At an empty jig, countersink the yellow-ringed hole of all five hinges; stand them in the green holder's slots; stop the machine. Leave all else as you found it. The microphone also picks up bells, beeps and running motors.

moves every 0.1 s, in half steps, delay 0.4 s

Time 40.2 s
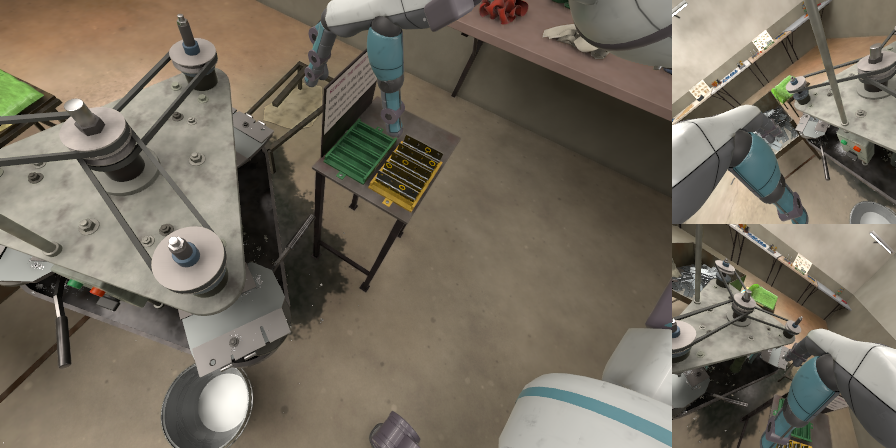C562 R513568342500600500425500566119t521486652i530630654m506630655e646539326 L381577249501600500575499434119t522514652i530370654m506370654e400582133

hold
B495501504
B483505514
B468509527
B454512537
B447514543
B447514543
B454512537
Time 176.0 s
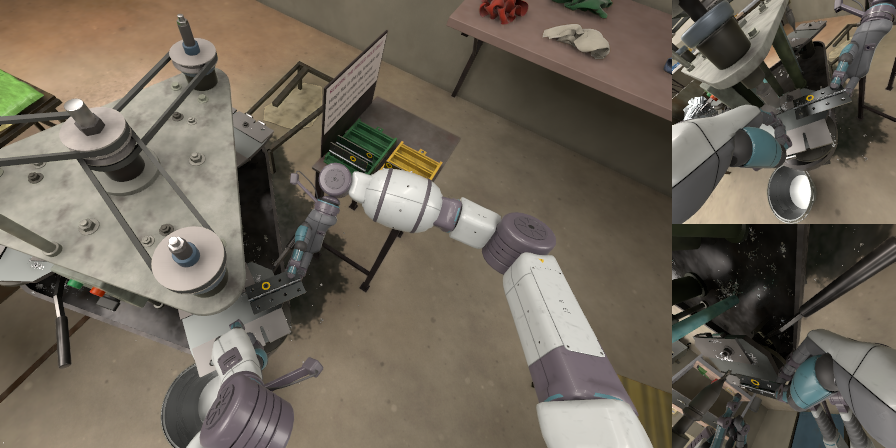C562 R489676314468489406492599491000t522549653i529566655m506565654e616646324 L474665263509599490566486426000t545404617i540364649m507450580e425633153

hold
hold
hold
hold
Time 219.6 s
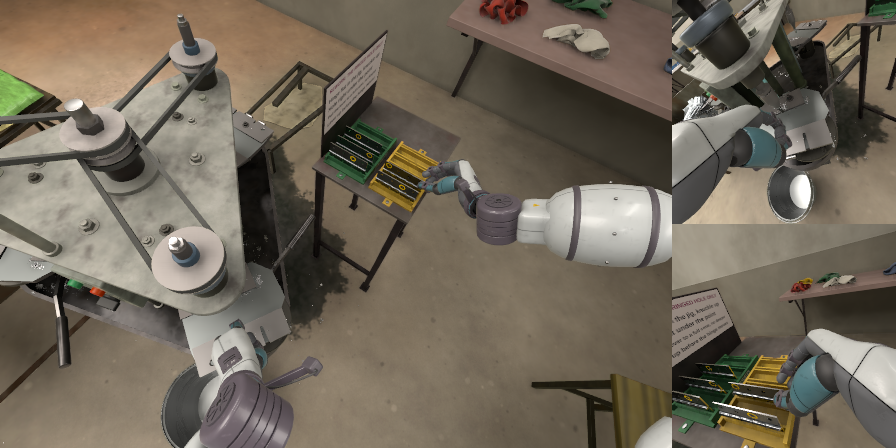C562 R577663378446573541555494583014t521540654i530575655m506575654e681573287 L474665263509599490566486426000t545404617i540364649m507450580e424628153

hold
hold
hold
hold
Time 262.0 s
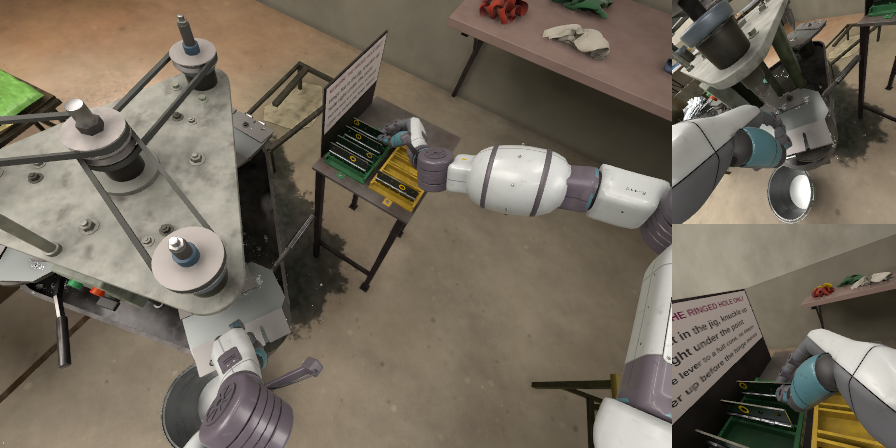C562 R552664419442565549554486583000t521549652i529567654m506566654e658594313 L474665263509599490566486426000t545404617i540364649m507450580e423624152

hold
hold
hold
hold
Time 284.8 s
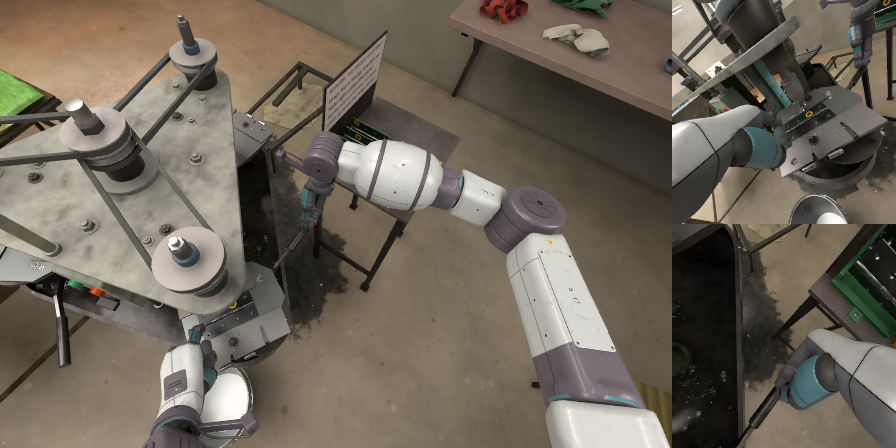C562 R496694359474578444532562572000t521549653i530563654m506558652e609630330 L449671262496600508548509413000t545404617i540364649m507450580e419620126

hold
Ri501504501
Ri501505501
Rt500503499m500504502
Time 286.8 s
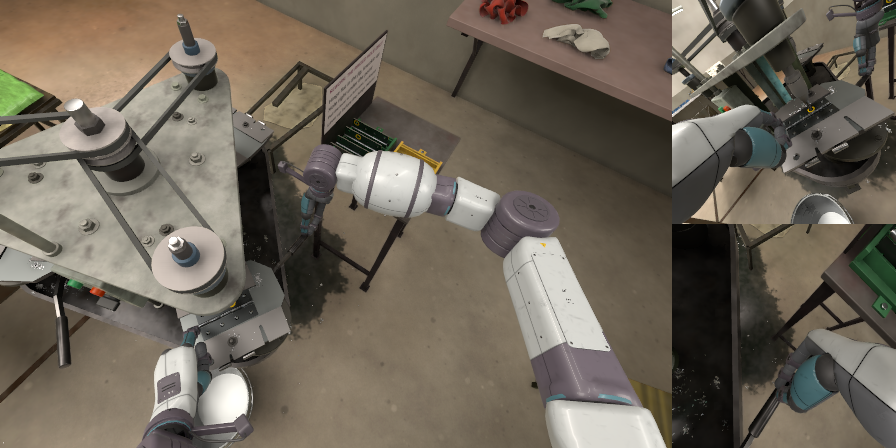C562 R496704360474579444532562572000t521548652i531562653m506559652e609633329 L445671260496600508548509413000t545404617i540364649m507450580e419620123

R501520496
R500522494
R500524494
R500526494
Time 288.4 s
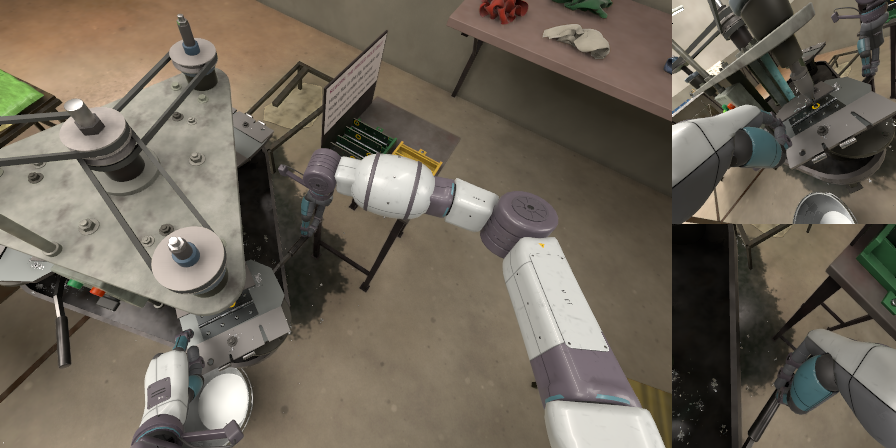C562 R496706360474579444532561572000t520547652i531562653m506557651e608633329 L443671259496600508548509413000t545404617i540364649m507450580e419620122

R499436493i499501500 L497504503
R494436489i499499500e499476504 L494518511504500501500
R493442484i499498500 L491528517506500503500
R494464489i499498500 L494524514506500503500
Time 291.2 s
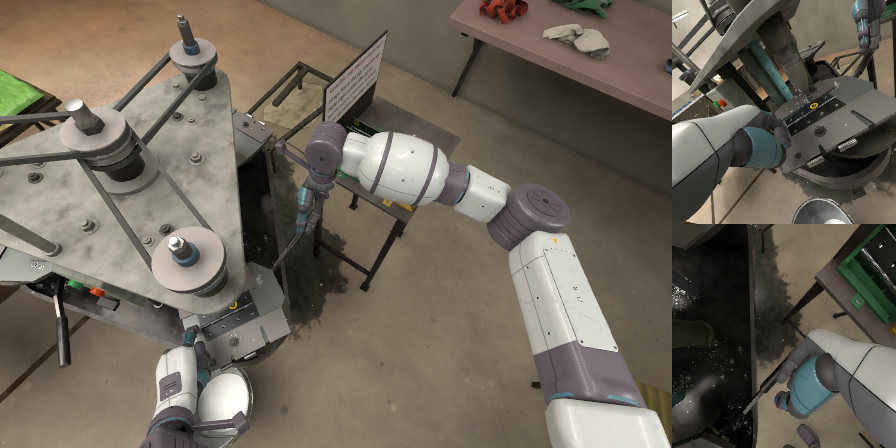C562 R493680346470562427525578557017t520538653i530575654m506575654e611628330 L444680263494599511548513413000t545404617i540364649m507450580e420626124

R509514455462494515500 L562500532e508504559
R510520456462496515500t501501500 L561500530e511506559
R509522458463496514500 L556500529
R510522462466496511500 L545502523
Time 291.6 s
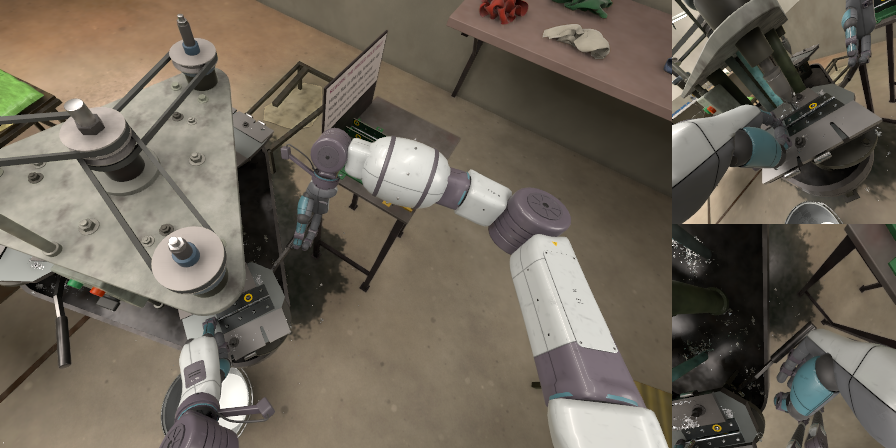C562 R493679335469538413514592535017t521539653i530576654m506576654e613631329 L455680268494599511548513413000t545404617i540364649m507450580e420628134

R509518469472496511500 L531500517
R507514476479498510500 L517500509
R504510482484498507500
hold
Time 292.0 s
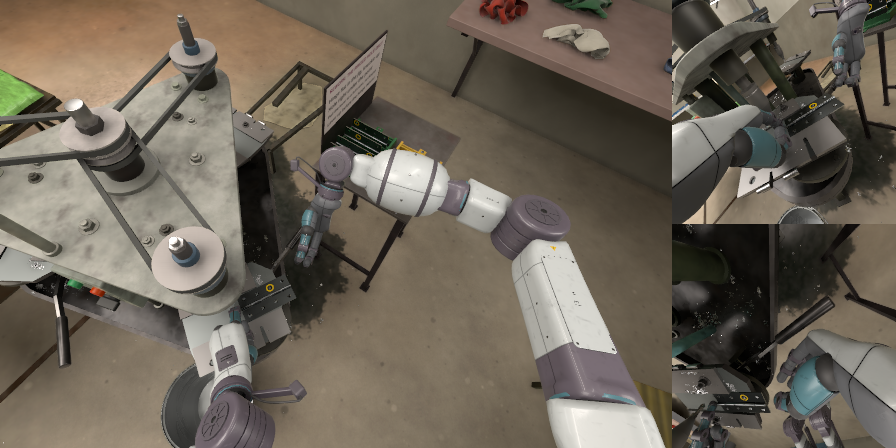C562 R495682326469513406505599512016t522539653i530576654m506576654e616635327 L466680274494599511548512413000t545404617i540364649m507450580e422629144

hold
hold
hold
hold
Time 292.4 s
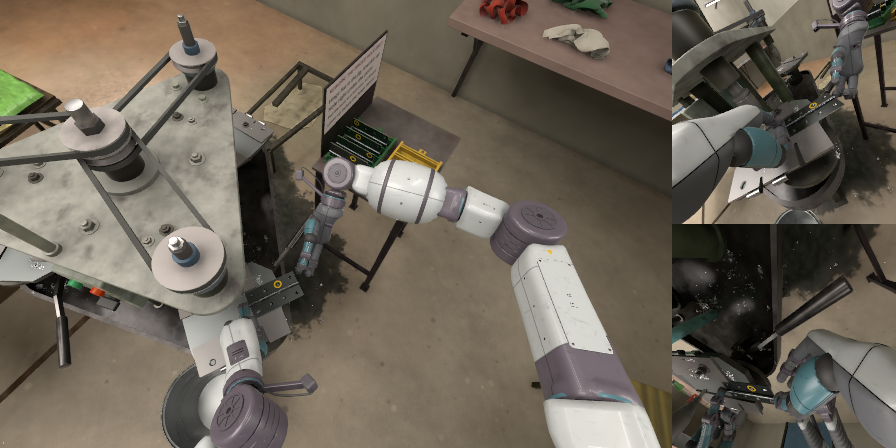C562 R496683322470500405500600500016t522539653i530576654m506576654e616638326 L468680275494599511548512413000t545404617i540364649m507450580e423630146

hold
hold
hold
hold
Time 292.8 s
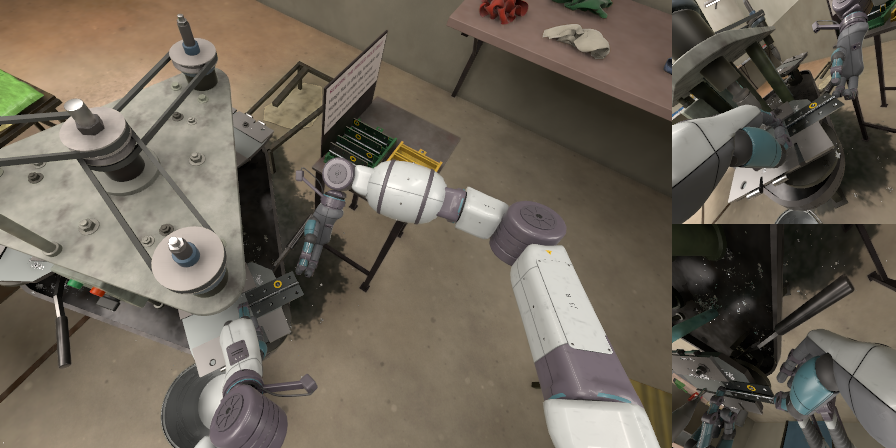C562 R496683322470500405500600500016t522539653i530576654m506576654e616638326 L468680275494599511548512413000t545404617i540364649m507450580e423630146

hold
hold
hold
hold
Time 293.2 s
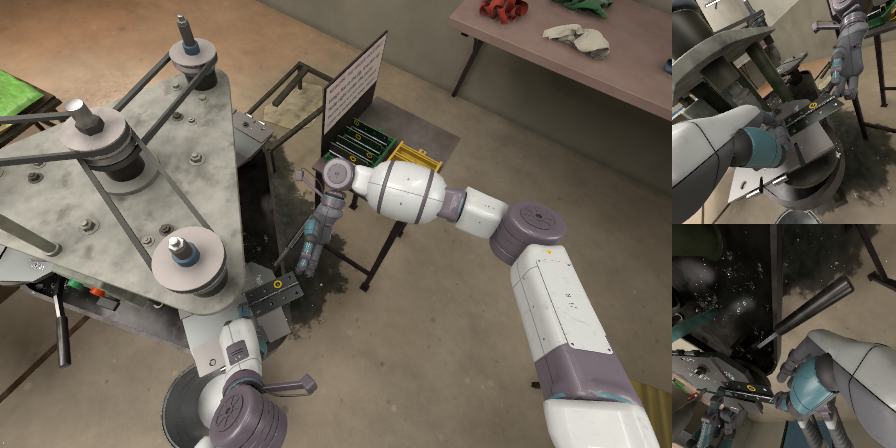C562 R496683322470500405500600500016t522539653i530576654m506576654e616638326 L468680275494599511548512413000t545404617i540364649m507450580e423630146

R487502490497500500500e493498501 L496498499
R475502480 L493496496
R466502474496500501500 L499484487496500499500
R468502476496500501500 L509474477493498496500
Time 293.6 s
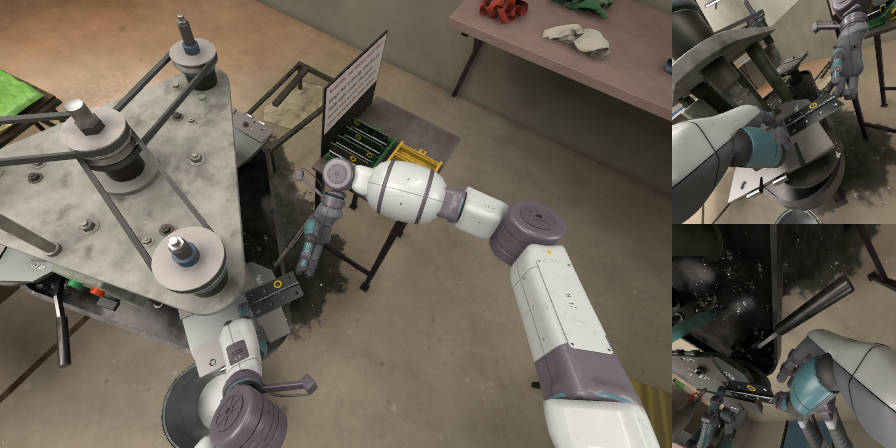C562 R496683322470500405500600500016t522539653i530576654m506576654e616638326 L468680275494599511548512413000t545404617i540364649m507450580e423630146

R470502476496502501500 L516462473489492491500e494464506
R475500480 L516460470485486490500
R485500487 L516458473480482489500
R494500494499500501500 L513462476482478487500
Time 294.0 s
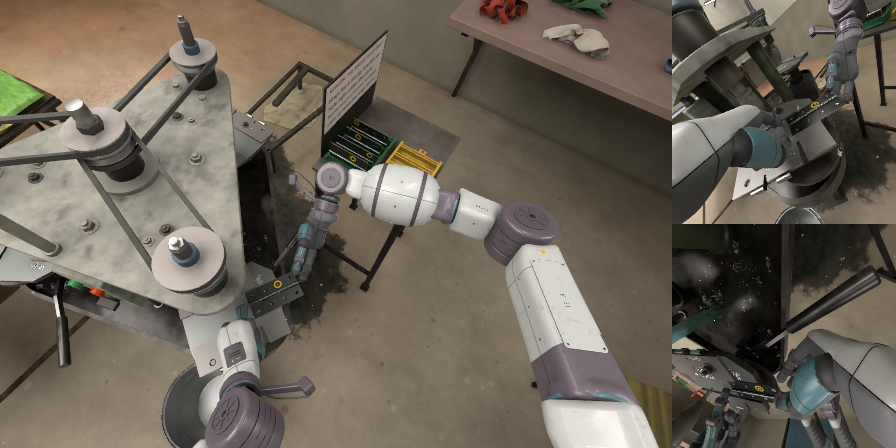C562 R490684317470497405499600497016t522539653i530576654m506576654e613640327 L468677273495599509548510413000t545404617i540364649m507450580e422628145

L511468480483478489500
L509474483485482490500
L507482487487488493500
L504488493492492494500
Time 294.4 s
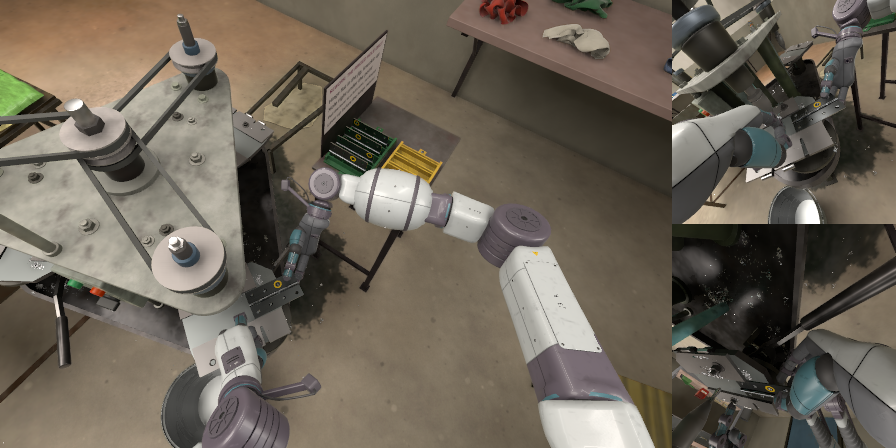C562 R487684314470496405499600496016t522539653i530576654m506576654e611642327 L472669267503600498558497419000t545404617i540364649m507450580e422621149

L503494497
hold
hold
hold
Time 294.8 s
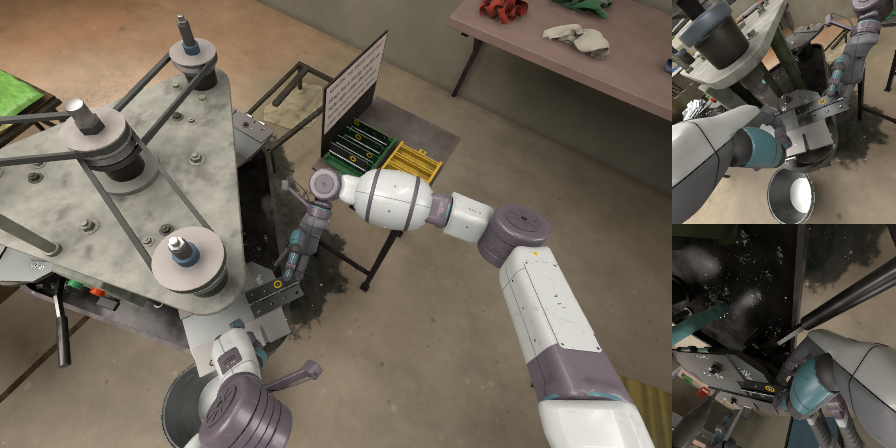C562 R487684314470496405498600496016t522539653i530576654m506576654e611642327 L474665264509599490566487426000t545404617i540364649m507450580e422619152

hold
hold
hold
hold
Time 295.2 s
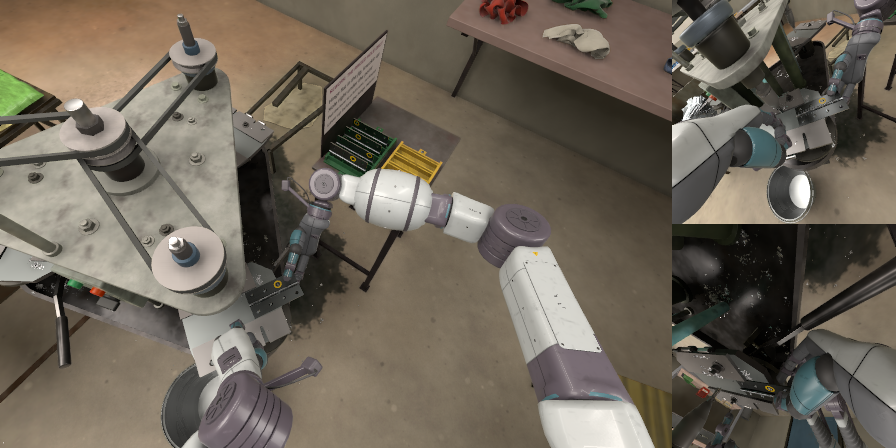C562 R487684314470496405498600496016t522539653i530576654m506576654e611642327 L474665264510599490566486426000t545404617i540364649m507450580e422618152

hold
hold
hold
hold
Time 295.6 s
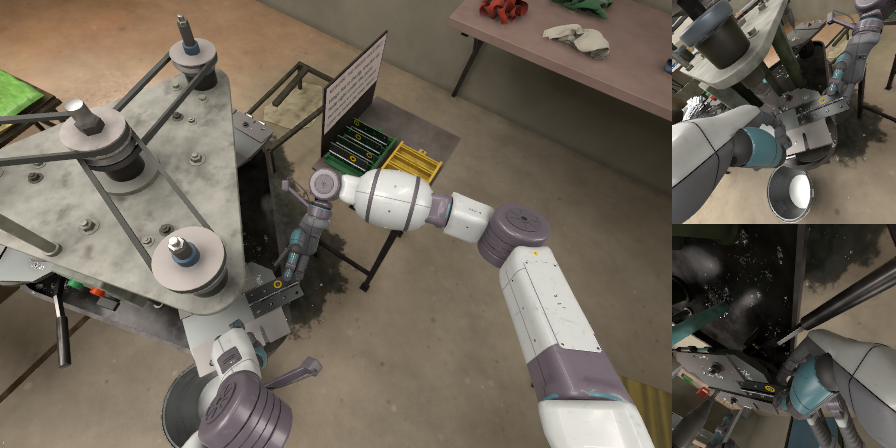C562 R487684314470496405498600496016t522539653i530576654m506576654e611642327 L474665264510599490566486426000t545404617i540364649m507450580e422618152

hold
hold
Ri499499500m500498500 L489498489506496497500
Rt500503500i499495500m500495500 L478496477514494494500e489512443
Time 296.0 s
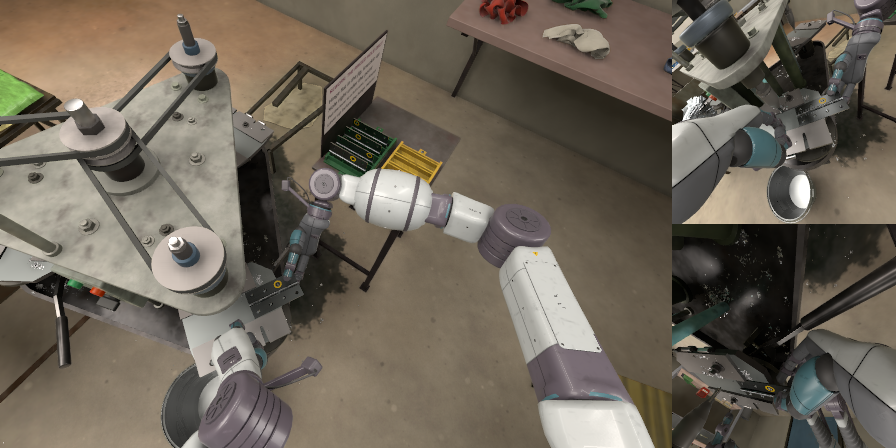C562 R487684314469496405498600496016t522539653i530576654m506576654e611642327 L474665264510599490566486426000t545404617i540364649m507450580e422618152

L462496462524492490500e484524401
Rt500503501i500495500m500495500 L454494450531492486500e487536373
Rt500503501i500495500m500495500 L447496443534490483500e493546353
Rt500504500i500495500m500495500 L444494446534490483500e502546352
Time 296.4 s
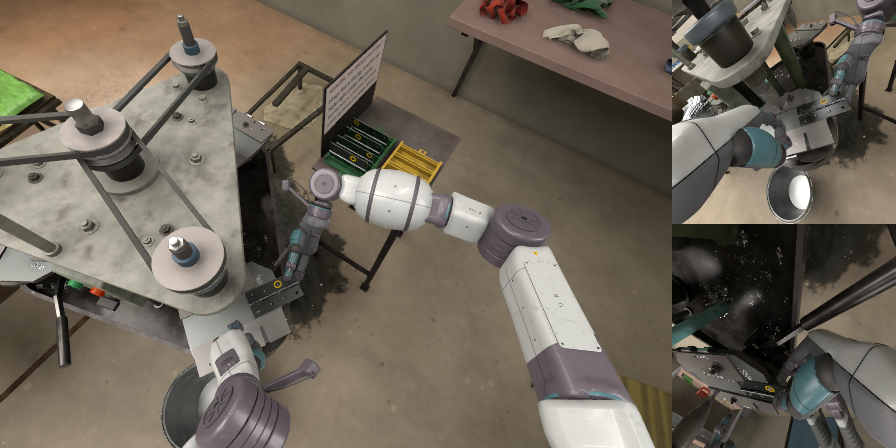C562 R487684315469495405498600496014t522540653i530574655m506574654e611642327 L472665262511599494567488427000t545404617i540364649m507450580e421620147

Rt500506500i500495500m500495500 L442496453534490483500e511544357
Rt500506500i500496500m500496500 L438496463535488485500e518538370
Rt500502499i500499499m500500499 L429498474537488483500
R501498501t500509496i500495497m500498498 L422498487537490483500
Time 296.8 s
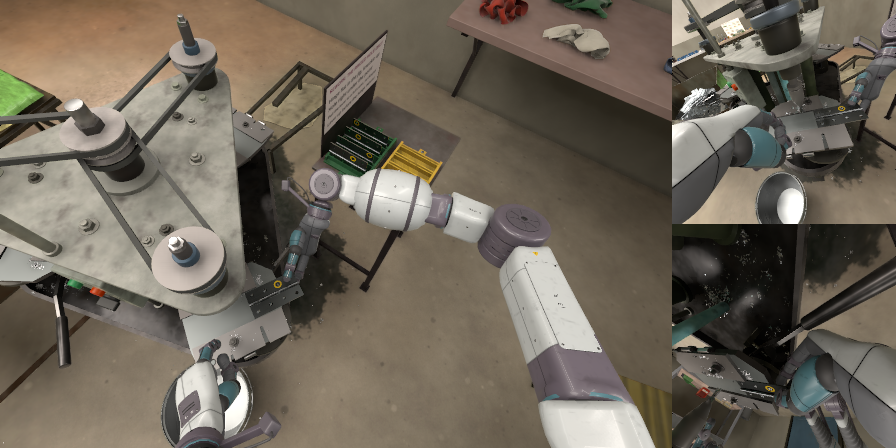C562 R487684314469496405498600496004t522544654i529568655m506568655e611642326 L462663253521596517571497430000t545404617i540364649m507450580e420627120

R507484504t501516493i500490495m501496497 L412500505535490482500
R517468509503500500500t502519493i500488495m501494497 L404500522534488483500
R535452513513506499500 L398500536534488483500e516536479
R552446516523512497500 L396500543535488485500e513536496
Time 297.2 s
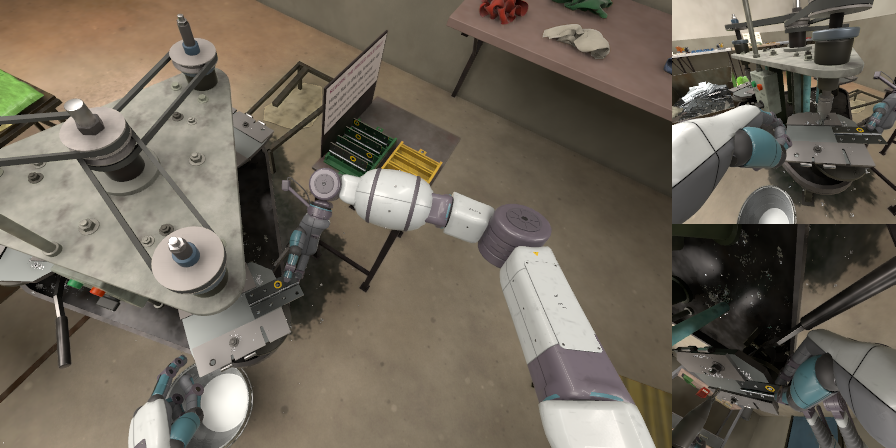C562 R487683314469496405498600496000t522546653i530565654m506566654e611641327 L448662248528586542576506436000t545404617i540364649m507450580e425635096

R564440516530516499500 L396498546534490486500e510538510
R566442516533516499500 L401498547534490486500e510544521
R563444522534518497500 L408502552530490487500e507544535
R559446529534518497500 L422504555526490489500e504542544
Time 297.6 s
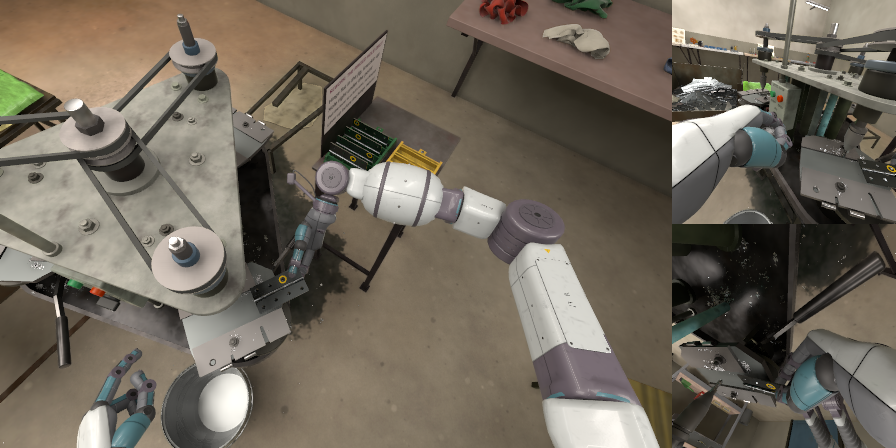C562 R493676317466504406499600504000t522548652i531565654m506565653e620634327 L428661255534570563582511444000t545404617i540364649m507450580e428642090

R555448539533518499500 L453502555517492494500e501532550
R551450548533516499500 L480502548e498522547
R545450560533516499500 L496498532e500514531
R541452567534518497500 Le501510516
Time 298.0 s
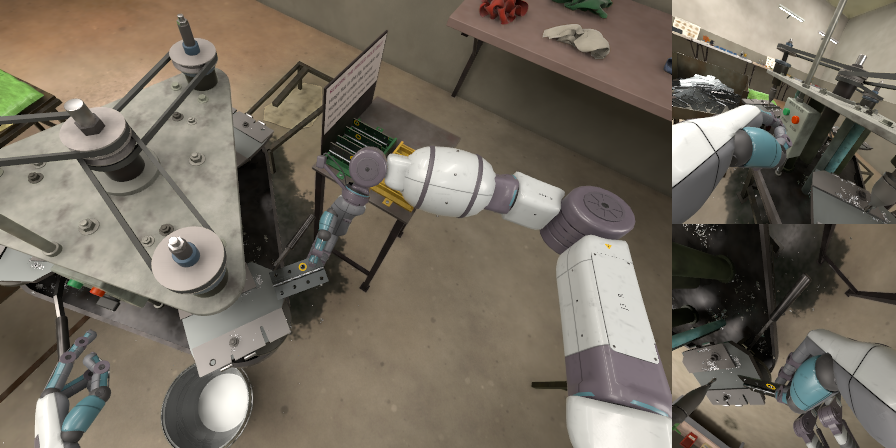C562 R507664323454529416503595531000t522548652i531565654m506565653e639616323 L408660266535551578586514452000t545404617i540364649m507450580e429649096

R535452575535518499500 L500500503
R532454581535518499500
R529458586533518499500
R528458588533518499500
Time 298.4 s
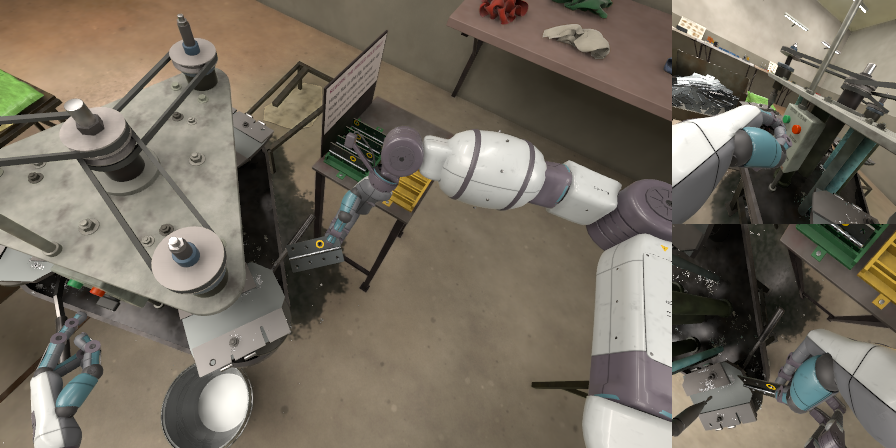C562 R514656334446545429508587549000t522548652i531565654m506565653e650605318 L407660272534550579587515453000t545404617i540364649m507450580e428651102

R528458588535518499500
R528458588535518499500
R530460588535518499500
R533464588535518499500e513490490
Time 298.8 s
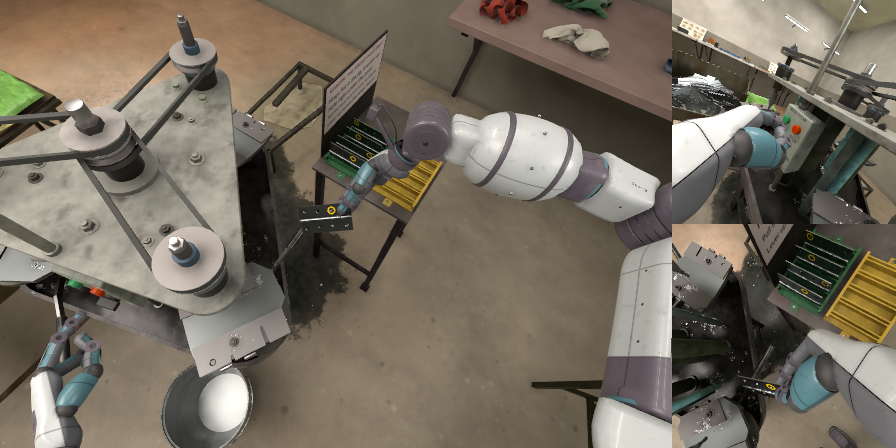C562 R520648352439560449516573566000t522548652i531565654m506565653e655599315 L407660272534550580587515453000t545404617i540364649m507450580e429652103

R538472589535520499500
R543478592533520499500
R550488591533518499500
R554496592533516499500
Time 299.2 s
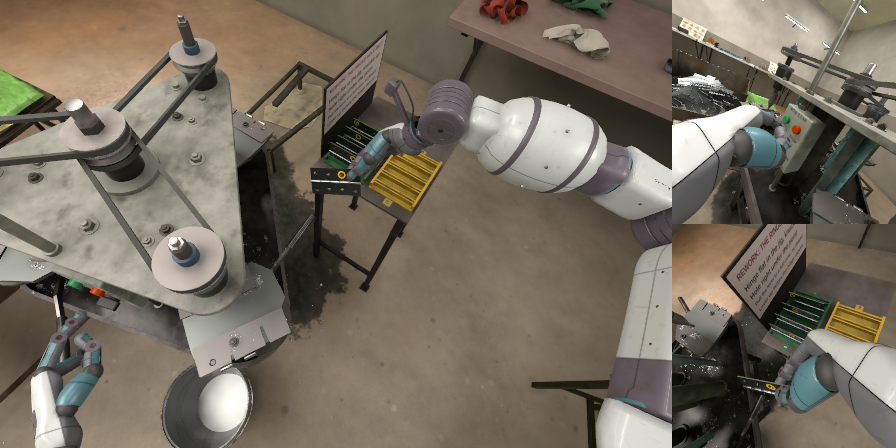C562 R526640371435571473526554580000t522548652i531565654m506565653e658595313 L407660272534550580587515453000t545404617i540364649m507450580e429652103

R559502591533516499500
R557504590530518499500
R559506588530518499500e510490490
R559506588530516499500e510500493
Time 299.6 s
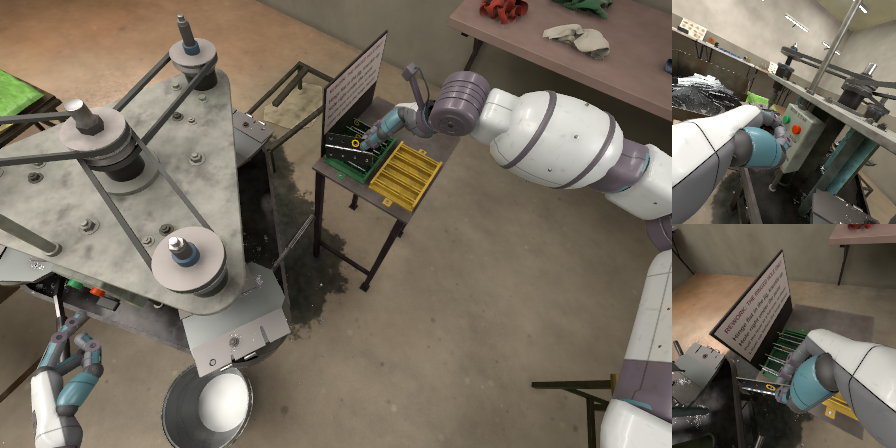C562 R536637390434575497536535587000t522548652i531565654m506565653e662592310 L407660272534550580587515453000t545404617i540364649m507450580e429652103

R560506590531516500500
R557508590531516500500
R550526577524514499500
R538540561518510499500
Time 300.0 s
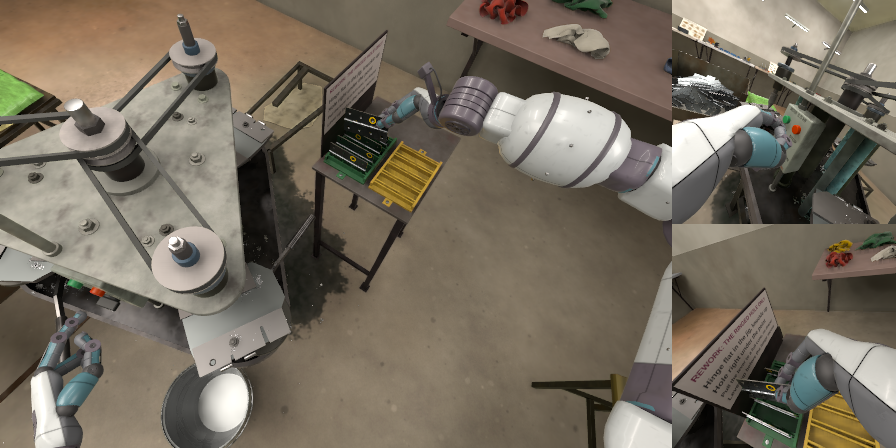C562 R548637409436574519545517588000t522548652i531565654m506565653e664590308 L407660272534550580587515453000t545404617i540364649m507450580e429652103

R525550540
R514544520504504501500
R506526506
R500510500
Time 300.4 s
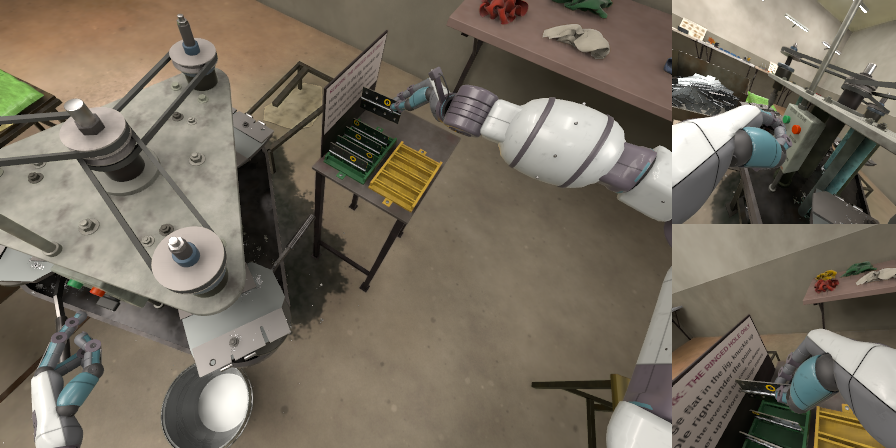C562 R558640426438570537553502585000t522548652i531565654m506565653e664590308 L407660272534550580587515453000t545404617i540364649m507450580e429652103

hold
hold
hold
hold
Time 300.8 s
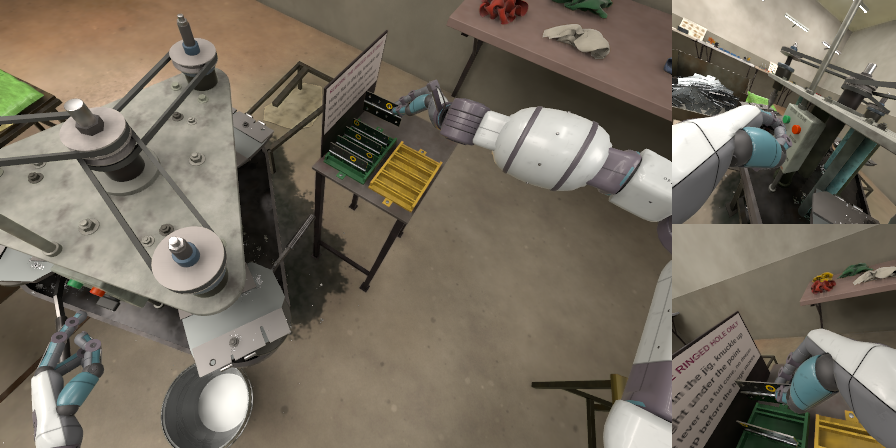C562 R560646428439569539554500584000t522548652i531565654m506565653e663591309 L407660272534550580587515453000t545404617i540364649m507450580e429652103

hold
hold
Rt503517494i498488495m500495498
hold
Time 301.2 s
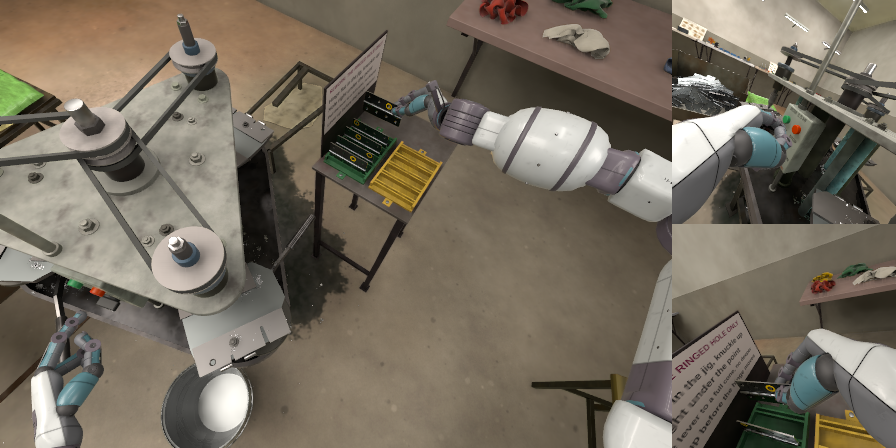C562 R560646428439569539554500584000t522548652i531565654m506565653e663591309 L407660272534550580587515453000t545404617i540364649m507450580e429652103

hold
hold
hold
hold
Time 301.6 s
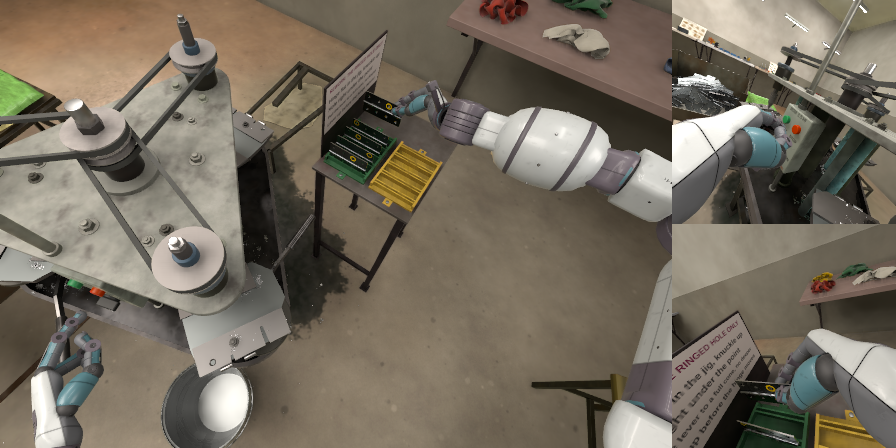C562 R560646428439569539554500584000t522548652i529565654m506565653e663591309 L407660272534550580587515453000t545404617i540364649m507450580e429652103

hold
hold
hold
hold
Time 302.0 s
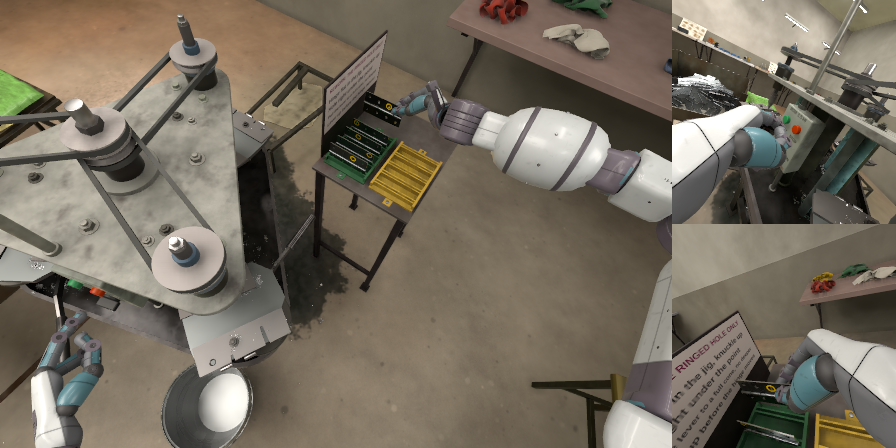C562 R560646428439569539554500584000t522548652i528565654m506565653e663591309 L407660272534550580587515453000t545404617i540364649m507450580e429652103

hold
hold
hold
hold
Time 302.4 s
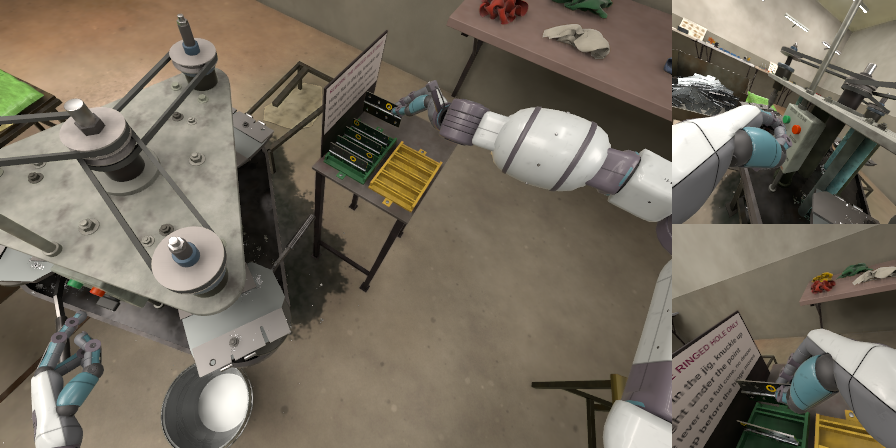C562 R560646428439569539554500584000t522548652i528565654m506565653e663591309 L407660272534550580587515453000t545404617i540364649m507450580e429652103

R494522500504502493500
R490546501504506487500
R487558501503504489500
R493546501
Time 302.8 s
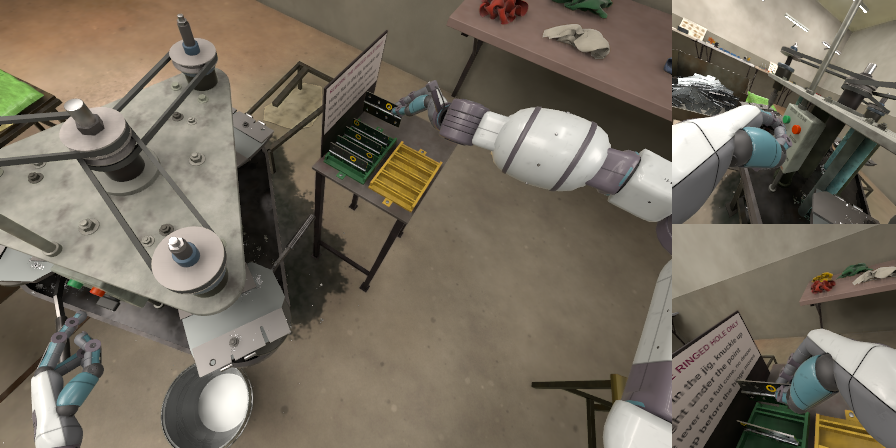C562 R560646428439569539554500584000t522548652i528565654m506565653e663591309 L407660272534550580587515453000t545404617i540364649m507450580e429652103

R500524500
hold
R501500499
hold
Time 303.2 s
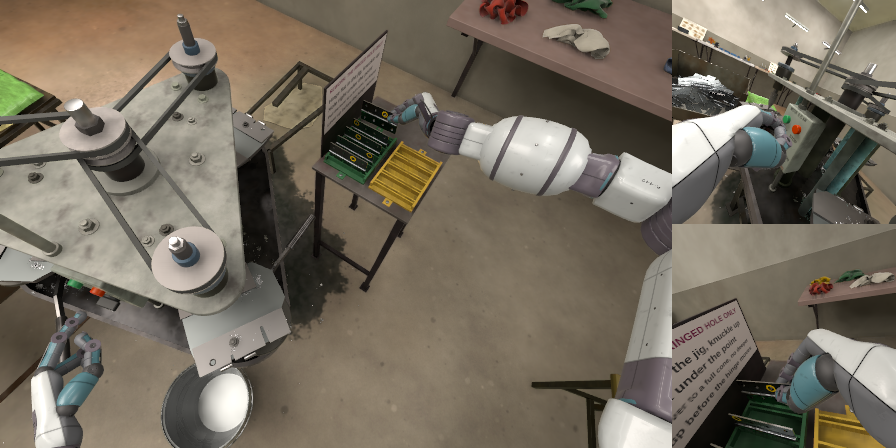C562 R558656429444572542556495583000t522548652i528565654m506565653e660595312 L407660272534550580587515453000t545404617i540364649m507450580e429652103

hold
hold
Rt502516494m500496498
hold
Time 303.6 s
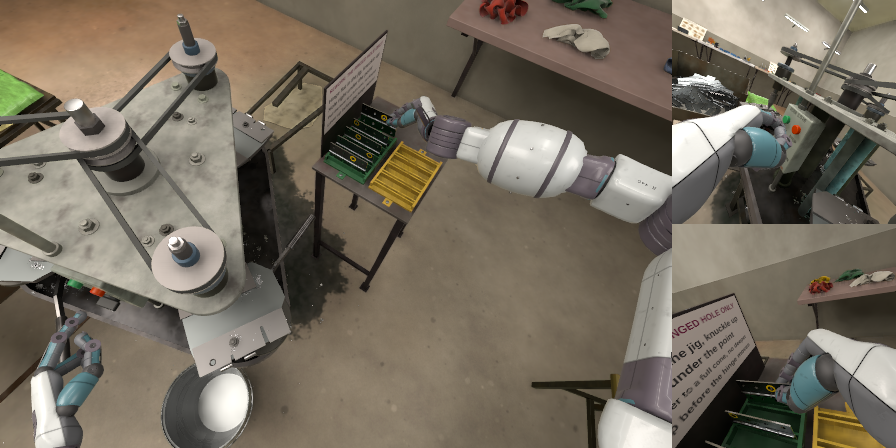C562 R558657428444572542556495583000t522548652i528565654m506565653e660595312 L407660272534550580587515453000t545404617i540364649m507450580e429652103

hold
hold
hold
hold
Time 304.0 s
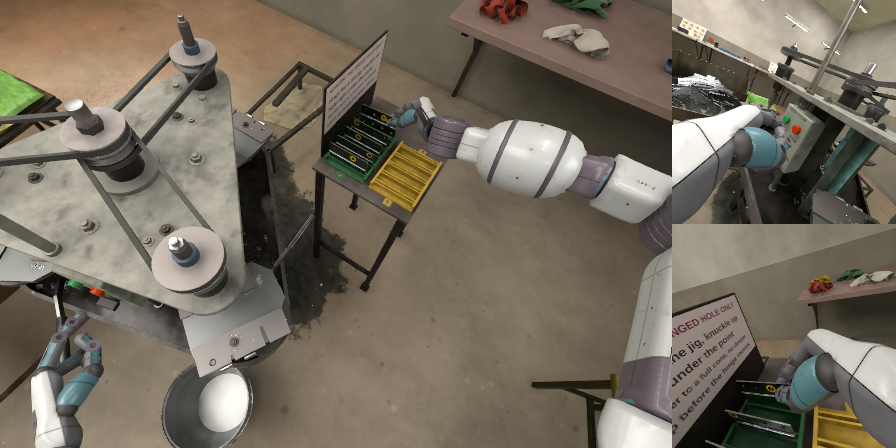C562 R558657428444572542556495583000t522548652i528565654m506565653e659595312 L407660272534550580587515453000t545404617i540364649m507450580e429652103

hold
hold
hold
hold
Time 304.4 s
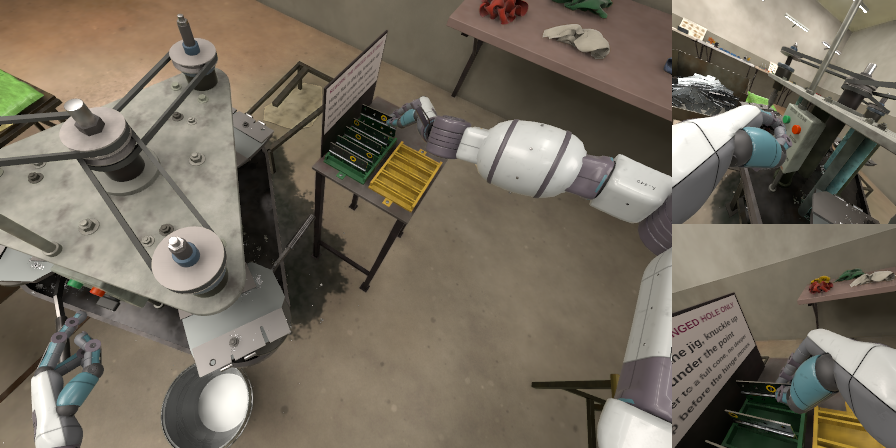C562 R558657429444572542556495583000t522548652i528565654m506565653e659595312 L407660272534550580587515453000t545404617i540364649m507450580e429652103

hold
hold
hold
hold
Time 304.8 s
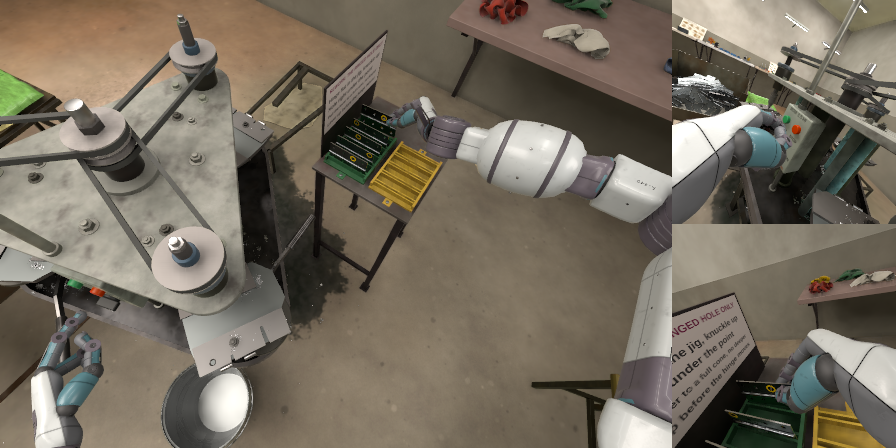C562 R558657429444572542556495583000t522548652i528565654m506565653e659595312 L407660272534550580587515453000t545404617i540364649m507450580e429652103

hold
hold
R500498500503500500500
R500502500507500499500
